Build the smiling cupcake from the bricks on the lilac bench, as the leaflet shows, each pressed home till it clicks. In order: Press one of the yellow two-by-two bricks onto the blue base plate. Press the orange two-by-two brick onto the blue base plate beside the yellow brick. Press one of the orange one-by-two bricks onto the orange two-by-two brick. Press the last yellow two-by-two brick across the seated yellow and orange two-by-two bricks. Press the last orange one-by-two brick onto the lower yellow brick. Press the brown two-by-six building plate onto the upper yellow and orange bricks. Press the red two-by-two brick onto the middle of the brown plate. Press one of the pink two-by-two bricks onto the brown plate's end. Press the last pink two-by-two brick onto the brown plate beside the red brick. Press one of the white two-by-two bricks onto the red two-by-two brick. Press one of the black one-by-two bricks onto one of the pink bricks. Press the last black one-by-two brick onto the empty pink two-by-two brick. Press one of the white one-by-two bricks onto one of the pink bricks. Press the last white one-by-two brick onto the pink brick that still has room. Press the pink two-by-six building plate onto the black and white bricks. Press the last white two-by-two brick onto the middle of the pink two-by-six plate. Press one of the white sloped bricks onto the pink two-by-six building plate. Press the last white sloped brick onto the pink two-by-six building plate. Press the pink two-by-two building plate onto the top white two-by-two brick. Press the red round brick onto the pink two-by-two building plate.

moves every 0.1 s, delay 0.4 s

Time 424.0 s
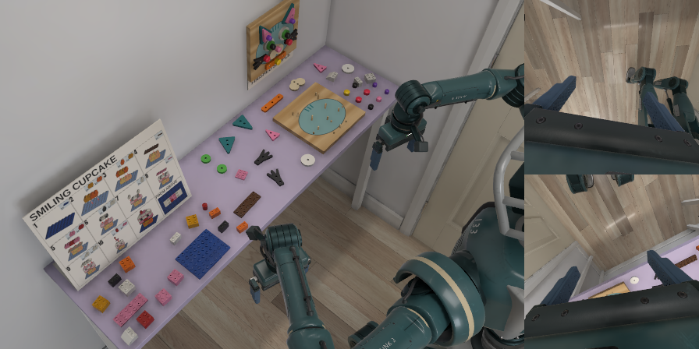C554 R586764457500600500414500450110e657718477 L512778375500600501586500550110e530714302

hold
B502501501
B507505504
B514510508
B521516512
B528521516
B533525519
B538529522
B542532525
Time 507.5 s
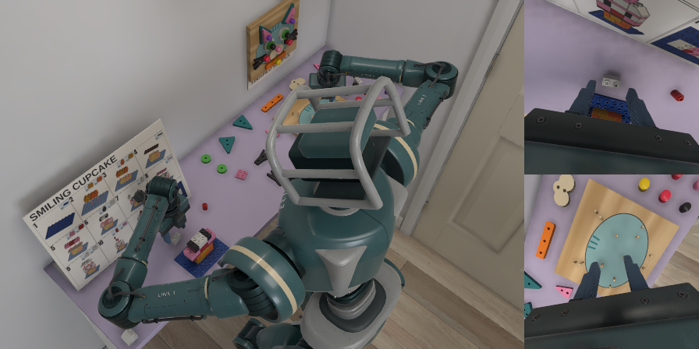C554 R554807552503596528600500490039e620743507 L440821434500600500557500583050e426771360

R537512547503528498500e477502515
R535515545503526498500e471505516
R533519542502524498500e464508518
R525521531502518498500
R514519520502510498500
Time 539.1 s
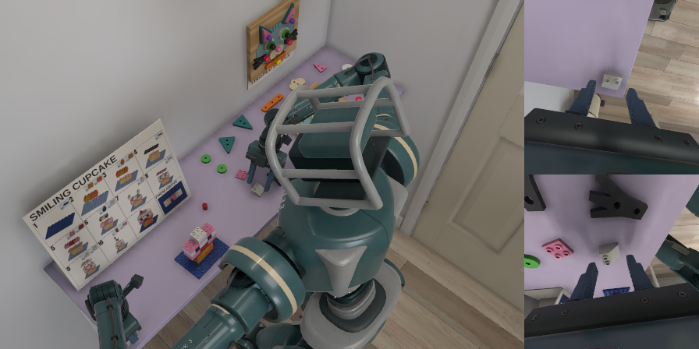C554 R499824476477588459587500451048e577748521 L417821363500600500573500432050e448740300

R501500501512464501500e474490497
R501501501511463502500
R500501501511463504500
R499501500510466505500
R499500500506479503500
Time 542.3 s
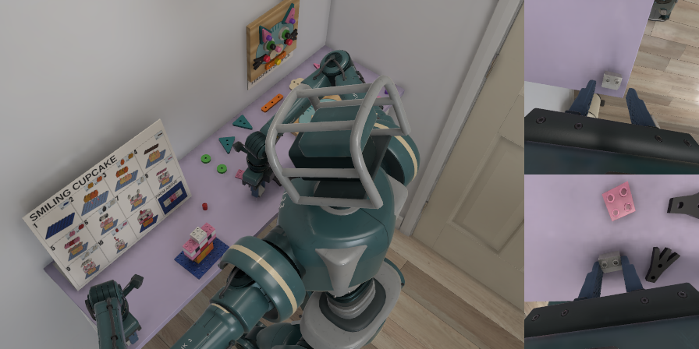C554 R500830476500600500550500586030e553744519 L417821363500600500573500432050e447739300

R475462465500470500500
R473466463500468500500
R472471463500466500500
R472473461500465500500
R471477460500464500500
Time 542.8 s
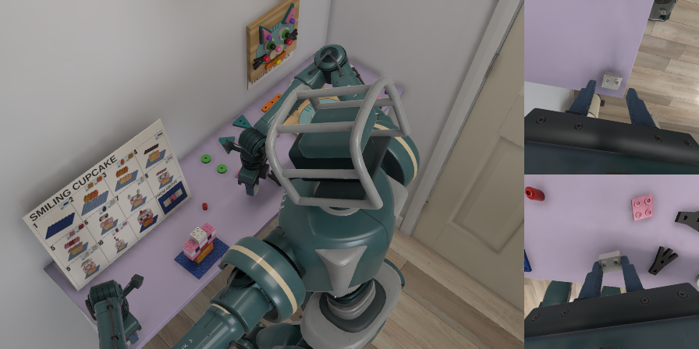C554 R494818469500600500531500595030e547737516 L417821363500600500573500432050e448740300

R470481460500464500500
R470485460500463500500
R471490461500465501500
R477499468500473501500
R485505479500482500500
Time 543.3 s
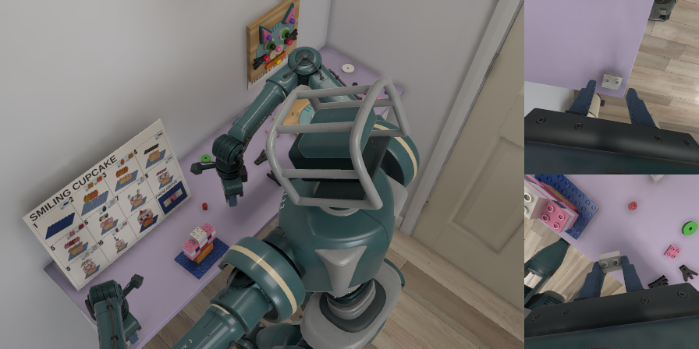C554 R479802449500600500468500595030e527730504 L417821363500600500573500432050e448740300

R493505491499491500500
R498502498
hold
hold
R499506500
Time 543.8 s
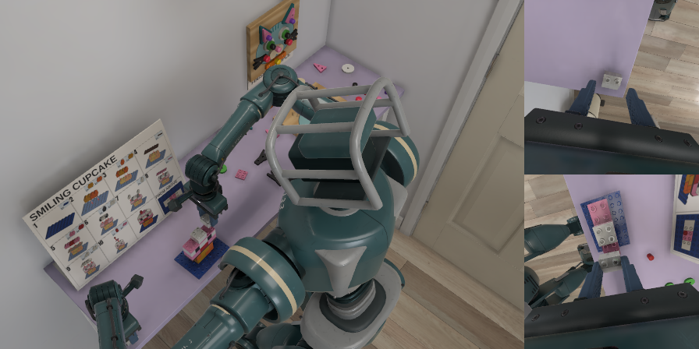C554 R466798431501600501423500564030e512732488 L417821363500600500573500432050e448740300

R498512500
R498514500
R498513499
R499509499
R500506499
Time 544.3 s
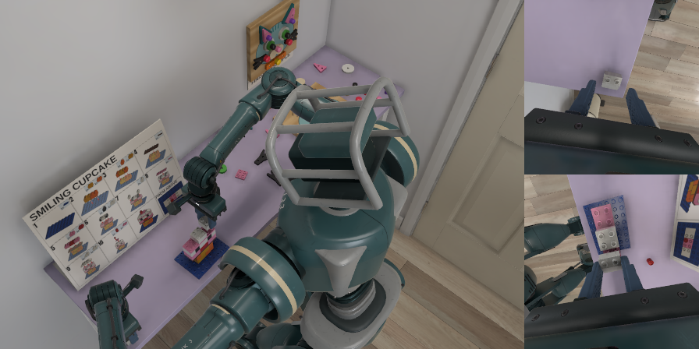C554 R465800430500600500422500563030e511733488 L417821363500600500573500432050e448740300

R501508500
R501511500500500499500
R501511500
hold
hold
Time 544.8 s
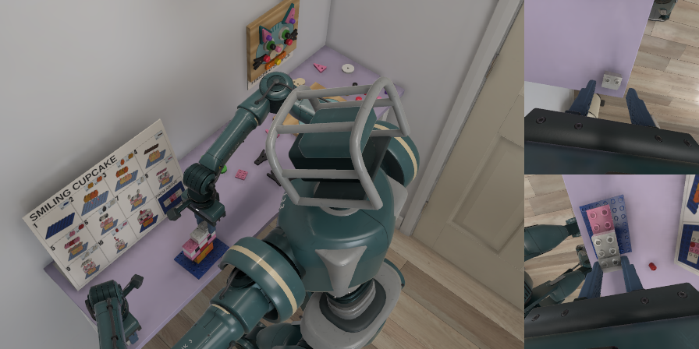C554 R465805430500600500422500563030e511736487 L417821363500600500573500432050e448740300

R501505500 L499510500
R501501500500500499520 L499518500500501499500
L500518500
R500500500 L500512500500500500460
L500506501500500501460
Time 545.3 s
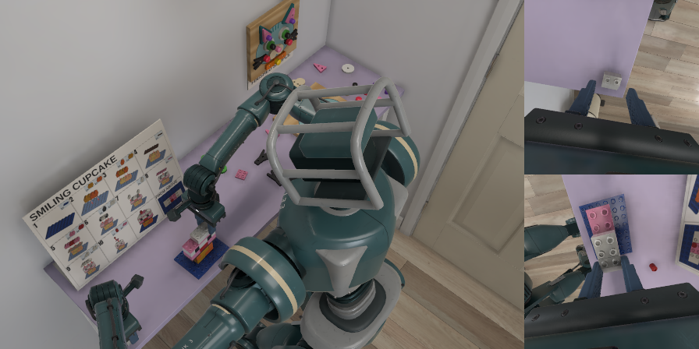C554 R465806430500600500422501563030e510736487 L417822363500600500573500432050e448740300

L500503500500500500460
R500498500 L500501500500500500461
R500495501
R501487504500502500500
R504479511500506500500 L500499500
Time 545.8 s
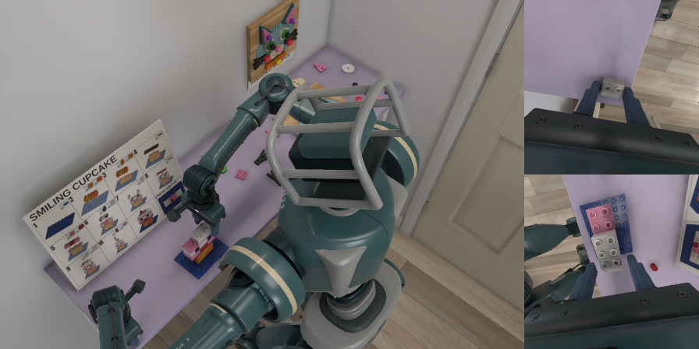C554 R465806430501600500422501563050e510736487 L417829363500600500573500431035e446742301

R510477528500516500500e519481521 L500496500
R515481546500526500500 L501491500
R518493555500532500500 L503485504
R519506557500534500500 L506478509
R519516556501534500500 L513470521500499500500
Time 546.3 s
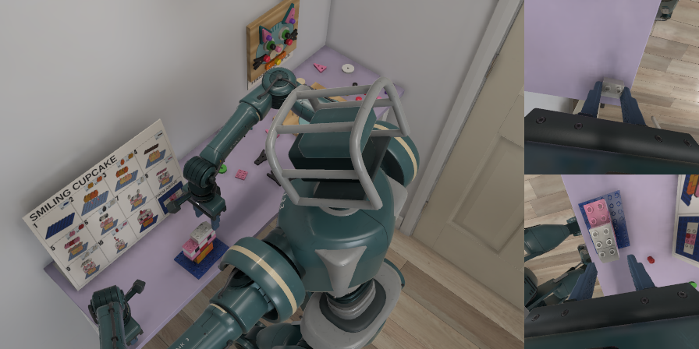C554 R466800433501600500427501568050e512734489 L417829363500600500573500432031e446742301

R519521554501533500500 L521465532
R518525553500532500500 L527465539500499500500
R518528553500531500500 L529468542500498499500
R517533551500530500500 L530472544500498499500e474519531
R516535547501527500500 L531475545500498500500e471518541
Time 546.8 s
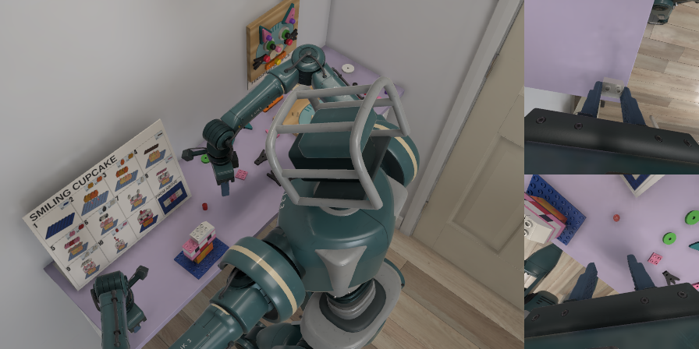C554 R476801462500600500478500598050e531730507 L421817370500600500573500432031e446741301

R512532534501519500500 L531479546500498500500e471518550
R507525520500511500500 L532483547500498500500e472517557
R502514509500505500500 L533488548500497499500
L532492546
R500499500 L525499536500498500500
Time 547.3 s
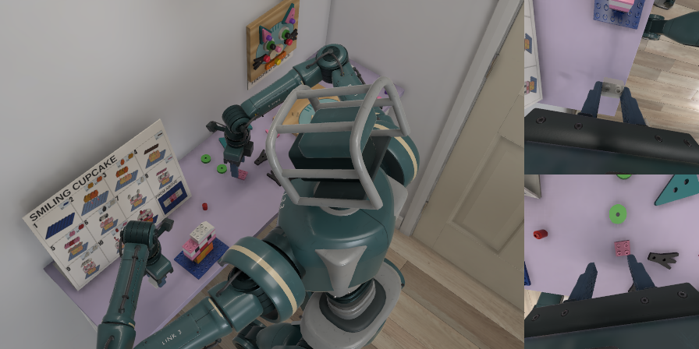C554 R485817489500600500532500595050e549738517 L437801393499600500576500434031e434749315

L517505523
L508505511
hold
hold
L500500500
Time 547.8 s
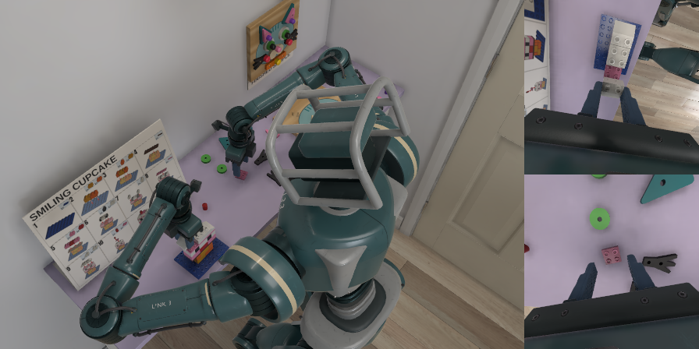C554 R486822492500600500538500592050e551741518 L453797415500600499578500438031e423757346

L500501500
L500506500
L500512500
L501514501
L501513501
L501509501
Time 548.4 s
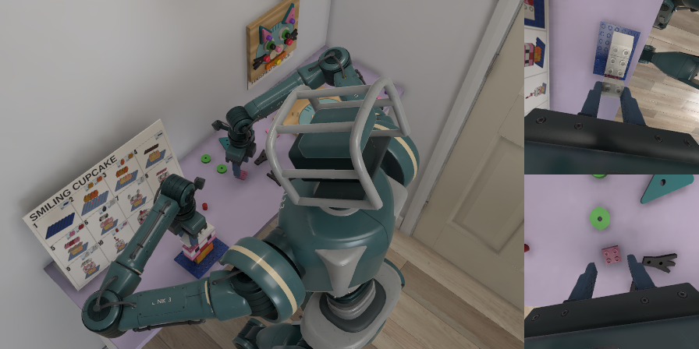C554 R486822492500600500538500592050e552741518 L454798417500600500578500438031e423759350

L500506501
L500508500
L500512500
L500511500499500499500
hold
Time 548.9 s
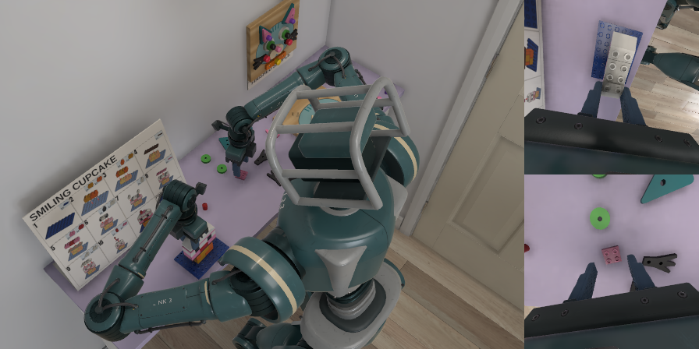C554 R486822492500600500538500592050e552741518 L454804417500600500578500438031e424761350

hold
R499513501500499500500 L500505499
R500524501500498500500 L500501500499500500520
R500523500
R500513500500499500460 L500500500
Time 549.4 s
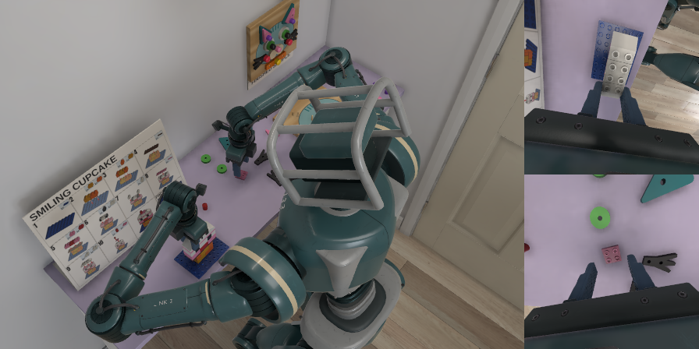C554 R486822492500600500538500592050e551741518 L454805417500600500578500437031e424762349

R500506500500500500460
R500503500500500500460 L500499499
R500501500500500500461 L500498500
L499496499
L496491496
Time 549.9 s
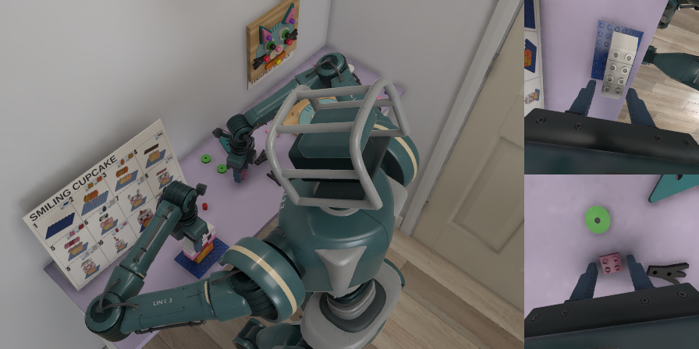C554 R486830492500600500536500593048e550746518 L454805417500600499578499437050e424762350

L491486489
R500499500 L479485477
R500496499 L468486465
R499488495500498500500e499491500 L463491459
R496480489500495500500e495486499 L462495457
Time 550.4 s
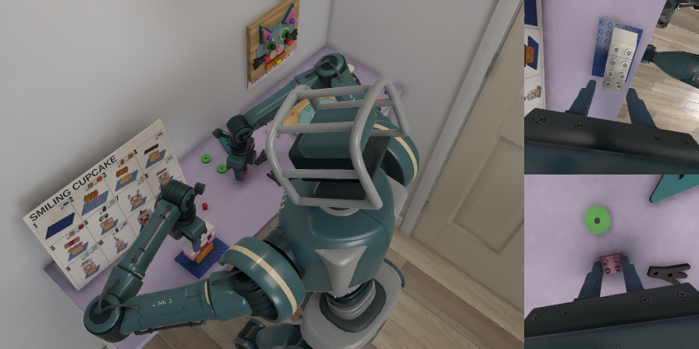C554 R486831492500600500536500593031e550746517 L453802416500600499578499437051e424761349

R490470477500489500500 L461499457501500500500
R486464465500482500500 L464501459
R484464457501477500500 L471501468
R483467454500476500500 L481501479
R481469453500475499500 L490501490
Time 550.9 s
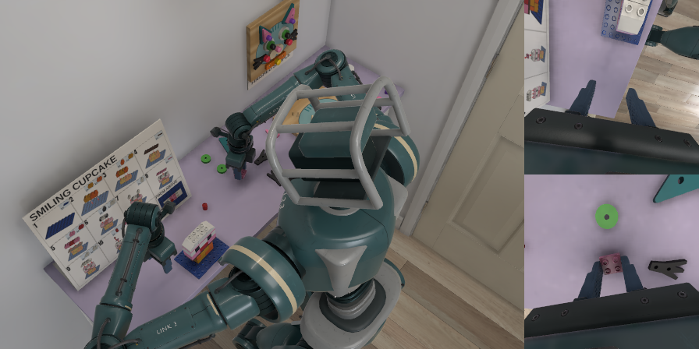C554 R485825489500600500531500595031e549743517 L435797396500600500578500437051e429752325

R481471452500474499500
R481474450500473500500
R481478450499472500500
R480481449499472500500
R479485448500472501500
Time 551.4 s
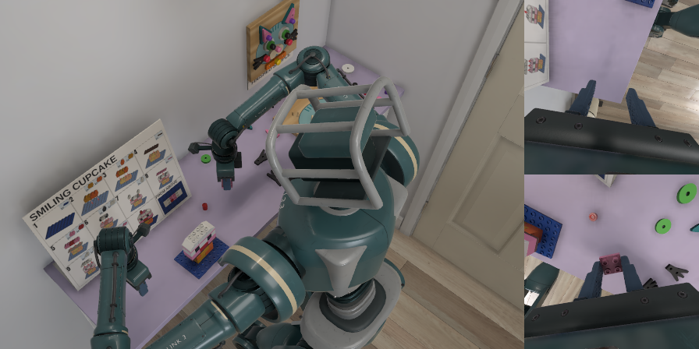C554 R476806465500600501488499599031e535734511 L424797384500600500578500437051e438746310

R479492447500472501500e467496461
R481500449500474500500
R486509462500481500500
R492514478499489500500
R496510492499495501500
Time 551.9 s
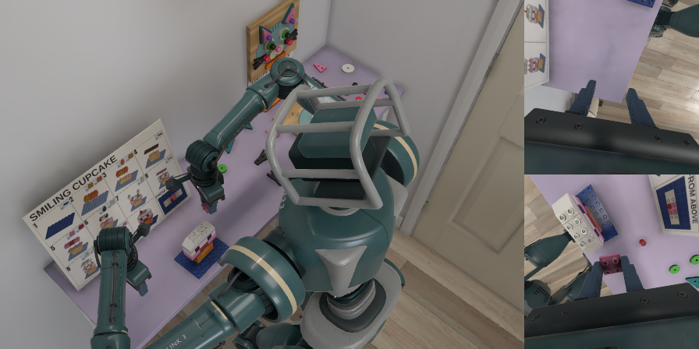C554 R465796438500600500440500580031e517730495 L424797384500600500578500437051e438746310

hold
hold
hold
hold
R500503500
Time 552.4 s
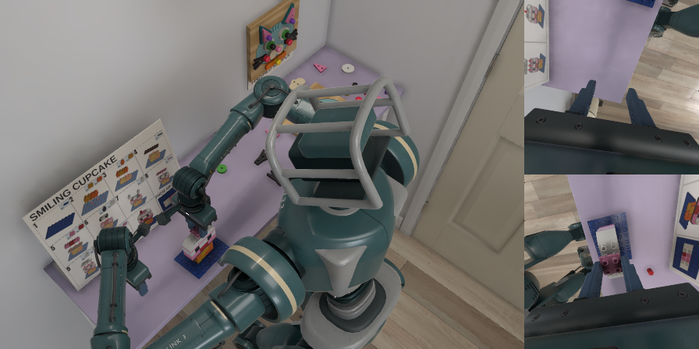C554 R460800424500600500422500562031e507733481 L424797384500600500578500437051e438746310

R499505499
R499505499
R499505500
R500508501
R500512500500500499500
R500512500
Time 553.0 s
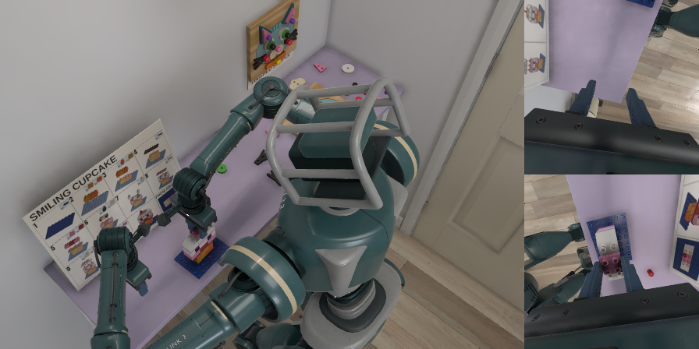C554 R460801423500600500422500562031e507733481 L424797384500600500578500437051e438746310

hold
hold
R500505501 L499500500
R500502501500500499517
R500501500
hold
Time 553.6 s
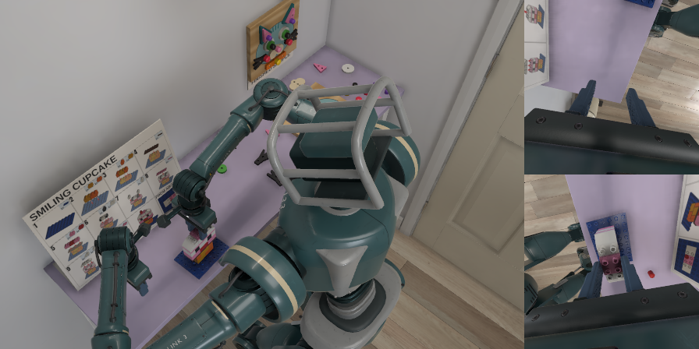C554 R460802423500600500422500562031e506734480 L424797384500600500578500437051e438746310

R501499500
R501498501
R500491504
R500483510
R500478526
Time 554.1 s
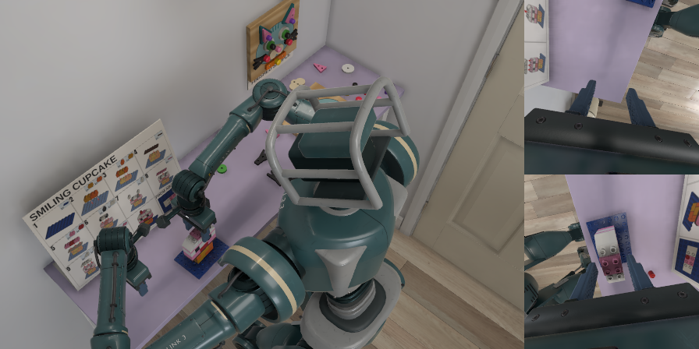C554 R460803423501600500422501562048e506735480 L424797384500600500578500437051e438746310

R500481543500501501486
R500494553
R500510554
R500527549
R500538542501501500500
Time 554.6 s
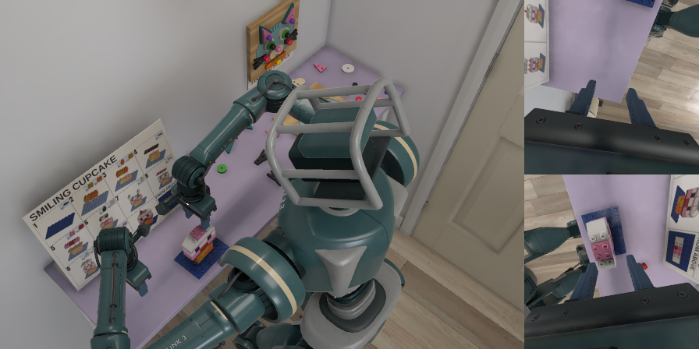C554 R460795431501600500422500562048e509731484 L424797384500600500578500437051e438746310

R500547531
R500549521
R500541511
R500528505
R500514501
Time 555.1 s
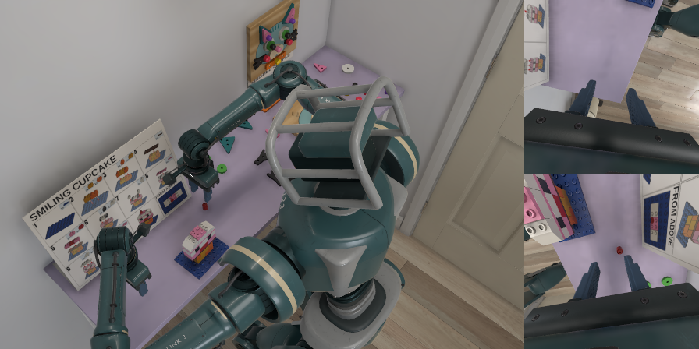C554 R460807457500600500423500564036e519736498 L424797384500600500578500437051e438746310

hold
hold
hold
R500509501
R500518502
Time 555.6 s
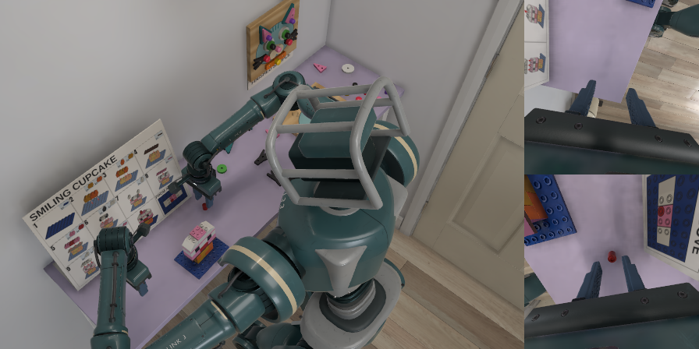C554 R460822461500600500423500563034e520746499 L424797384500600500578500437051e438746310

R500519501
R499513500500500500466
R499507500
R500502500
hold
hold
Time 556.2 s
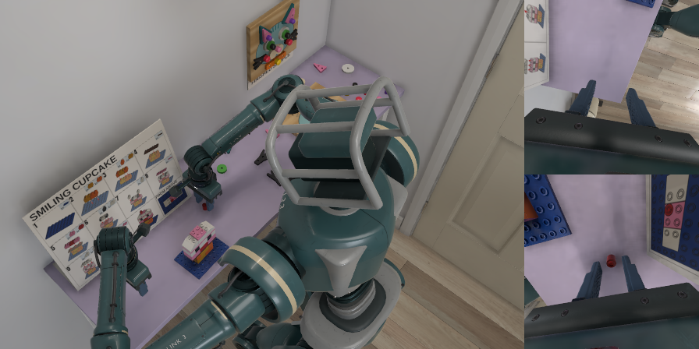C554 R460828462500600500423500563034e520749499 L424797384500600500578500437051e438746310

hold
R500498500
R500489499
R500476498
R500459493
R500447486
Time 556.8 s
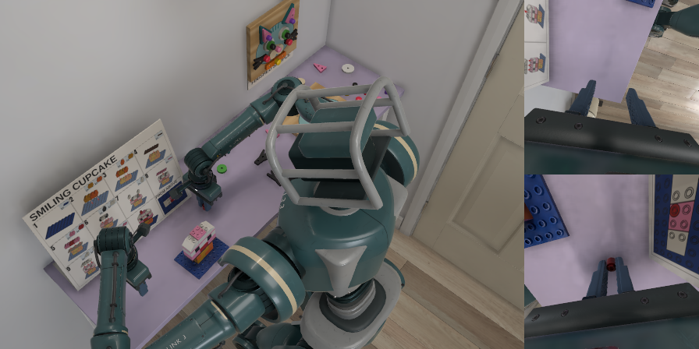C554 R460830462500600500423500563014e520750498 L424797384500600500578500437051e438746310

R500443477
R501447468e491469488
R501457457500499500500
R501468449
R501484442499499499500
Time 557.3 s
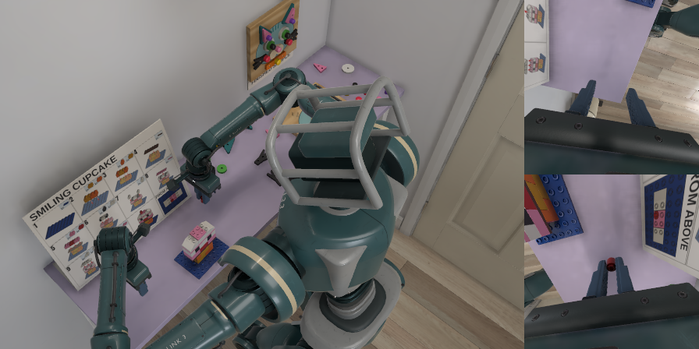C554 R460817460500600500423500563014e520741499 L424797384500600500578500437051e438746310

R500498442
R500508455
R500511471
R501508487
R500503496
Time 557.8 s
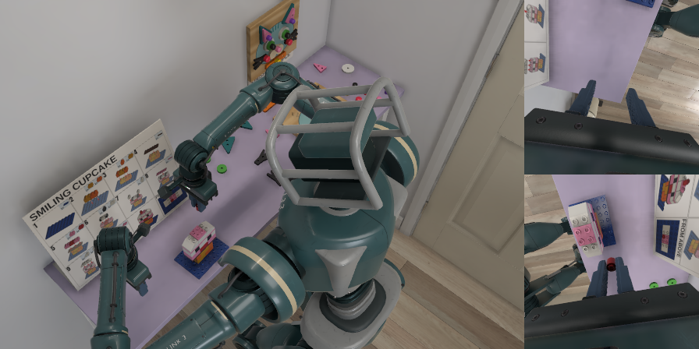C554 R460793438500600501422499563014e512730488 L424797384500600500578500437051e438746310

R500501500
hold
hold
hold
R499503500
